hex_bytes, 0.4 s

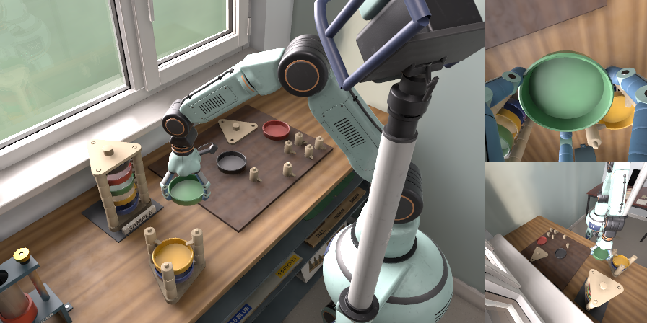R -145 855 845, 0 100 1, 2 1 -100, 101, tips 0 -60 146, 51 29 147, -49 28 147. Base. Camera 1041, 1 66 75, 100 -2 0

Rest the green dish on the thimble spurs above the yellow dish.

720C9A7658067F9857648800800800800800800800800800800800800
